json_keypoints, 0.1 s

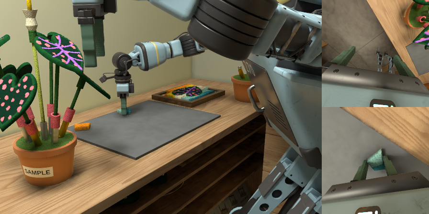R 521 -446 28, 1 0 -100, 4 -100 0, 44. L 512 305 373, -1 -1 -100, 0 -100 1, 110. Base. Camera 412 973 470, -3 -96 -29, -100 4 -2
{"right": {"points": [519.6, -446.3, 148.1, 519.3, -413.8, 28.2, 521.7, -478.0, 28.0]}, "left": {"points": [512.9, 305.2, 492.8, 512.2, 239.6, 373.2, 512.2, 369.6, 372.5]}, "base": [0.0, 0.0, 0.000]}

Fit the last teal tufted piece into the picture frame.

{"right": {"points": [519.4, -446.3, 159.4, 519.5, -415.3, 39.5, 521.7, -476.5, 39.3]}, "left": {"points": [512.8, 305.3, 492.9, 512.2, 239.6, 373.3, 512.2, 369.6, 372.6]}}
